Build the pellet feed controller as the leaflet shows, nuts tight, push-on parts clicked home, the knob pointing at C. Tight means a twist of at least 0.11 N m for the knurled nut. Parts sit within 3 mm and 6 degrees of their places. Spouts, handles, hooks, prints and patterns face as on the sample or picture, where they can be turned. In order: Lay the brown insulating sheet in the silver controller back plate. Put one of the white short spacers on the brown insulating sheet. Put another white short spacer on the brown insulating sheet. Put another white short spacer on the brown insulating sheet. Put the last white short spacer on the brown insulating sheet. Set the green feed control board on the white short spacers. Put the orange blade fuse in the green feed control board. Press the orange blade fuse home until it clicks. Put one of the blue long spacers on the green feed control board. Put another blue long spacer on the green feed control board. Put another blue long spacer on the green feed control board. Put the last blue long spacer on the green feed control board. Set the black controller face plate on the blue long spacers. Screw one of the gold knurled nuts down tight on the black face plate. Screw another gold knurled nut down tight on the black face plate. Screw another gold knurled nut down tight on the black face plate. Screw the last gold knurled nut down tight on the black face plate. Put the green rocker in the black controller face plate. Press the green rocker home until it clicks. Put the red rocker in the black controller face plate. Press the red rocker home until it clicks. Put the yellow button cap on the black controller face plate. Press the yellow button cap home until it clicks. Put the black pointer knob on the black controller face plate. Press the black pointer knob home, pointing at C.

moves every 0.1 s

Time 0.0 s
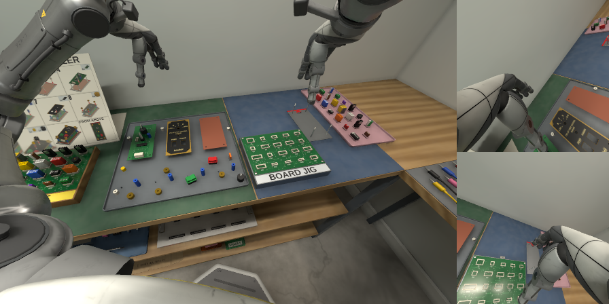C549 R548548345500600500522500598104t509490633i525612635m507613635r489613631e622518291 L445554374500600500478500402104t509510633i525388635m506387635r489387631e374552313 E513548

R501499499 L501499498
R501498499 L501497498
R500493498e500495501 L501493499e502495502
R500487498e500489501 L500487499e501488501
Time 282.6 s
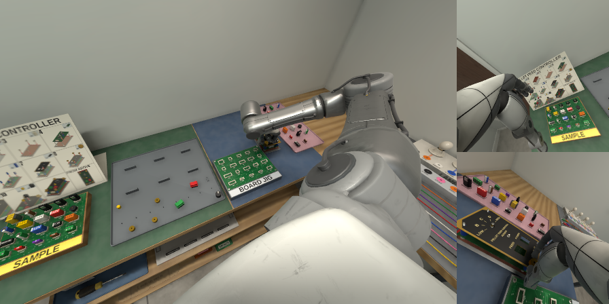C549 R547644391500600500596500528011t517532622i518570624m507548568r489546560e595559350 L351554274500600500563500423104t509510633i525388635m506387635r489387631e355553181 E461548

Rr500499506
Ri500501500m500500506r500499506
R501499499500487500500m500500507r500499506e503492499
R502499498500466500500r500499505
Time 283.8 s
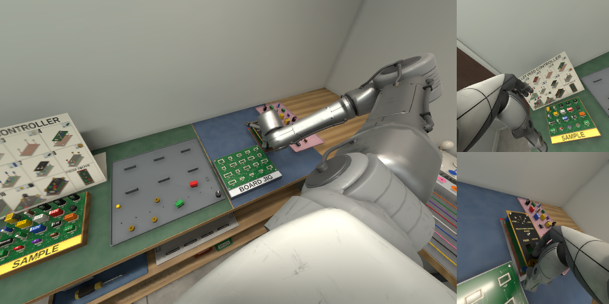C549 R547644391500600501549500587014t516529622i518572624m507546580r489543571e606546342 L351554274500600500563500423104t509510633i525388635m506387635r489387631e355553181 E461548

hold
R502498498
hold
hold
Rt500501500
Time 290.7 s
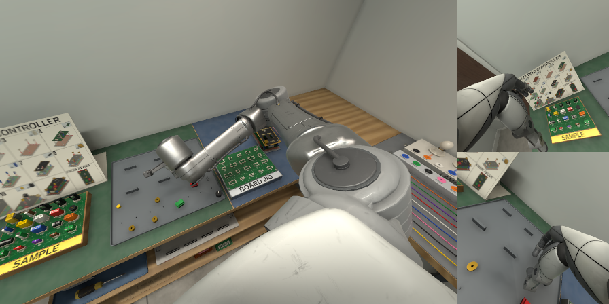C549 R444636342501600500442500582014t516529622i518573624m507547580r489543571e537576363 L351554274500600500563500423104t509510633i525388635m506387635r489387631e355553181 E461548

R473500465500477501500e479501499
R473499464499477501500e477500498
R475499464499478501500e477500497
R476499463499478501500e476500496
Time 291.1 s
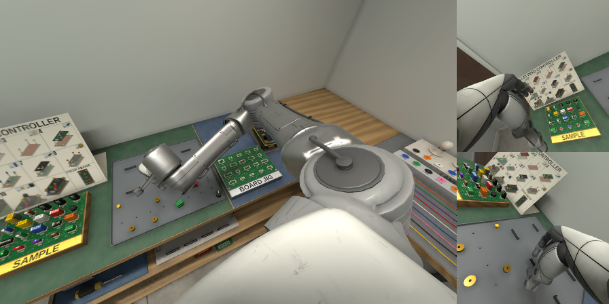C549 R432636327500600501418500558014t516529622i518573624m507547580r489543571e526576362 L351554274500600500563500423104t509510633i525388635m506387635r489387631e355553181 E461548

R478499461499477500500e475500495
R479500459499477500500e474498495
R480500458499478501500e473497494
R481501459499478501500
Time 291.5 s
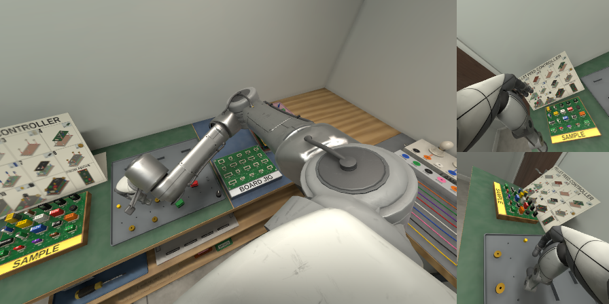C549 R422636309500600501404500527014t516529622i518573624m507547580r489543571e514575360 L351554274500600500563500423104t509510633i525388635m506387635r489387631e355553181 E461548

R484506462499480500500
R487512468499483500500
R492518479499489501500
R497520490499495501500
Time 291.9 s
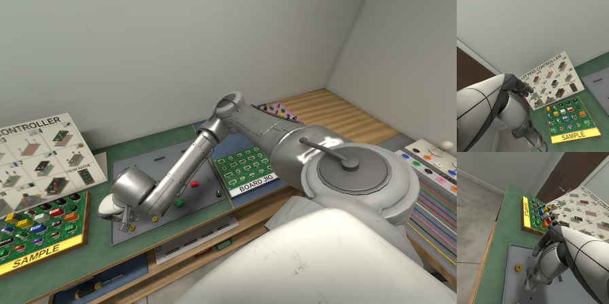C549 R416641296500600501400500502014t516529622i518573624m507547580r489543571e506578356 L351554274500600500563500423104t509510633i525388635m506387635r489387631e355553182 E461548

R501512497
R502504500
R502500500500500500500
hold
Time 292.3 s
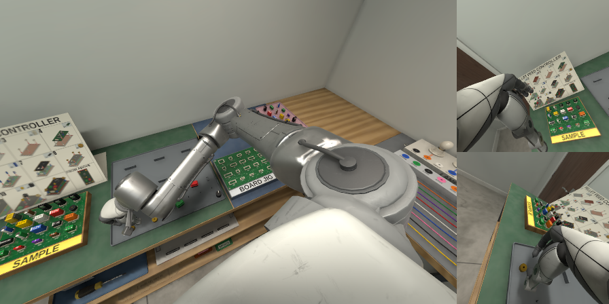C549 R416645295500600500400500501014t516529622i518573624m507547580r489543571e506580355 L351554274500600500563500423104t509510633i525388635m506387635r489387631e355553181 E461548

R501501500
R501510501e500504498
R501518501e501510496
R501519500e502513496
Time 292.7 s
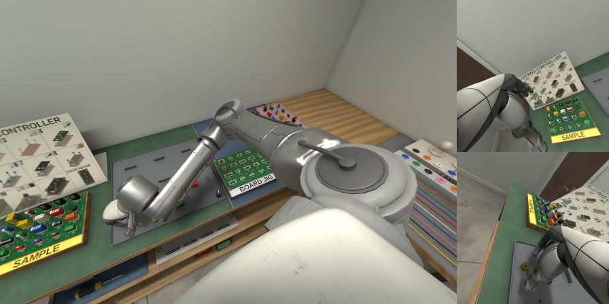C549 R415649295500600500400500501014t516529622i518573624m507547580r489543571e506582354 L351554274500600500563500423104t509510633i525388635m506387635r489387631e355553181 E461548

R502516500e502512496
R502512500e502509497
R501509500e501506497
hold
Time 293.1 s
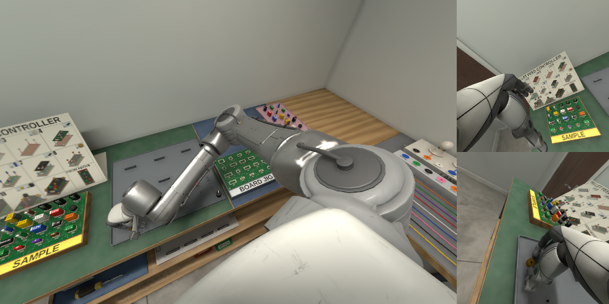C549 R415655295500600500400500501014t516529622i518573624m507547580r489543571e507587353 L351554274500600500563500423104t509510633i525388635m506387635r489387631e355553181 E461548

hold
hold
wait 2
R502500501
hold
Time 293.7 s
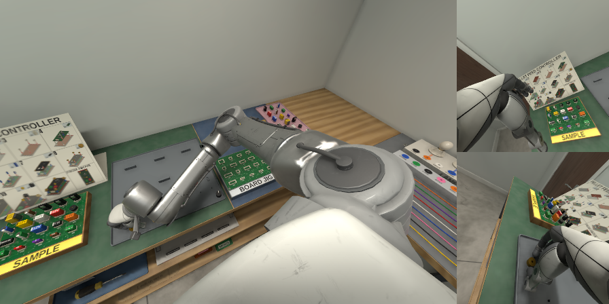C549 R416656296500600500400500501014t516529622i518573624m507547580r489543571e507587353 L351554274500600500563500423104t509510633i525388635m506387635r489387631e355553181 E461548

hold
Ri500499500
R501499500t500503500i500496500
Rt501505500i501494500
hold
Rt501505500i501494500
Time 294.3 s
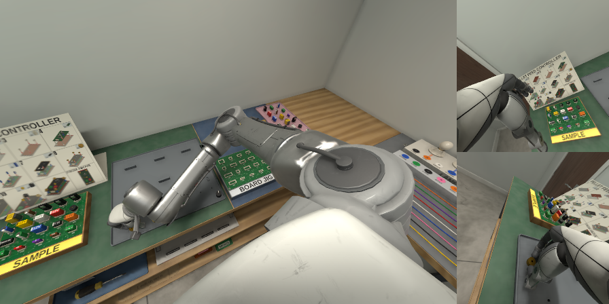C549 R416656296500600500400500501008t517533622i518568624m507547580r489543571e507587353 L351554274500600500563500423104t509510633i525388635m506387635r489387631e355553181 E461548

Rt501505500i501495500
Rt500501500i500499499
Rt500503499i500497498
R501499500t501506498i501494496m500500497r500500497
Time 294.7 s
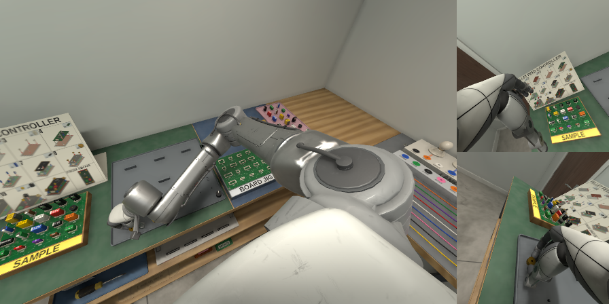C549 R416656296500600500400500501006t517534622i519566624m507547580r489543571e507587353 L351554274500600500563500423104t509510633i525388635m506387635r489387631e355553181 E461548

Rt500507497i501492496
Rt500507498m500500496r500500497
Rt500507498m500500497r500500497
Rt500505499i501495499m500500497r500500497
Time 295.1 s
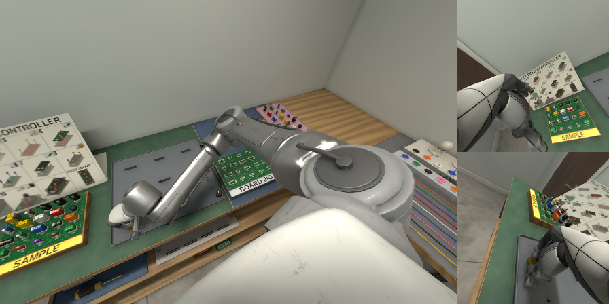C549 R415656296500600500400500501004t517535622i519565623m507547576r489543567e507587353 L351554274500600500563500423104t509510633i525388635m506387635r489387631e355553181 E461548

Rt500503500i500497500m500500497r500500497
Rm500500497r500501498
Rt500503499m500501498
Rt500503499i501496498r500502499e505511497
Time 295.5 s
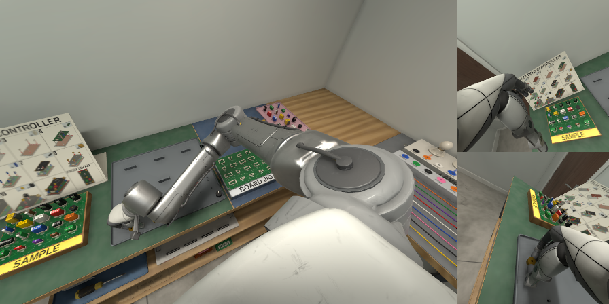C549 R415656296500600500400500501005t517535622i518566624m507547572r489544564e507587353 L351554274500600500563500423104t509510633i525388635m506387635r489387631e355553181 E461548

Re512527491
Re517537486
R502499499t500504499e517541481
Rt500505498i501495498e516542477
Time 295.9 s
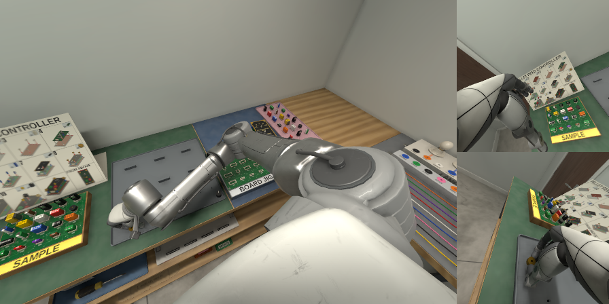C549 R415655295500600500400500501006t517535622i519566624m507548572r489545564e513601347 L351554274500600500563500423104t509510633i525388635m506387635r489387631e355553181 E461548

Rt500504499i500496499e515541474
R501498500t500504499e511534475
R501494500t500505499i501495498m500500499e505517486
R501488500t500503499i501496498r500500499
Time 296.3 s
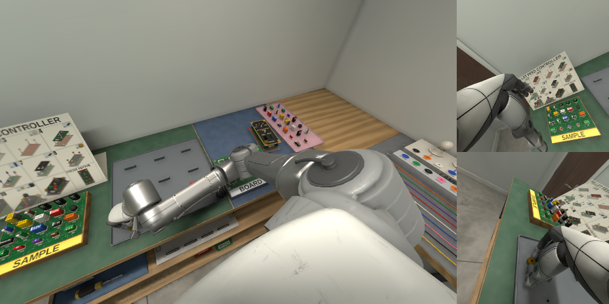C549 R415654296500600500400500501005t517535622i518566624m507548572r489545564e518614338 L351554274500600500563500423104t509510633i525388635m506387635r489387631e355553182 E461548

R502480500t500503499
R503472501500499500500t500503499m500500501r499500500
R508464505500497500500t500503499i500497499r500500501
R517462510500494500500t500504499
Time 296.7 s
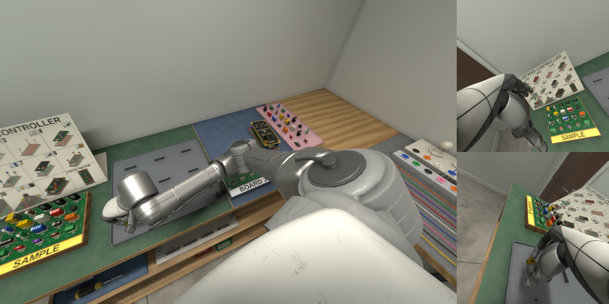C549 R417643297500600500400500499006t517535622i519565624m507548572r489545563e517609342 L351554274500600500563500423104t509510633i525388635m506387635r489387631e355553181 E461548

R530473519500489500500t500504499i500496499
R540487526500485500500t500505499i501495498m500500499
R545496530500484500500t500506498i501494497m500500498r500500498
R546499531499483500500t500506498m500501497r500501498
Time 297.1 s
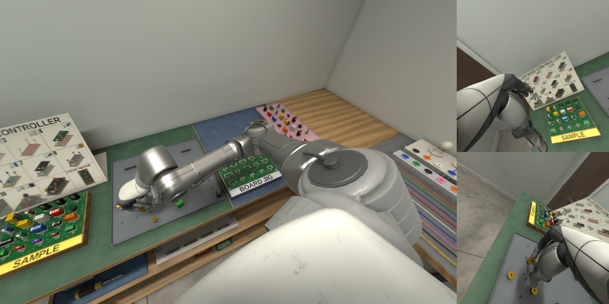C549 R431636306500600501402500480005t517535622i518565624m507548571r489545564e533599353 L351554274500600500563500423104t509510633i525388635m506387635r489387631e355553181 E461548

R546500531499483499500t500507498i501493497r500501497
R545499530500483499500t500508498m500501498
R545499530500483499500t500508498
R546500530499483499500t500508498i501493497
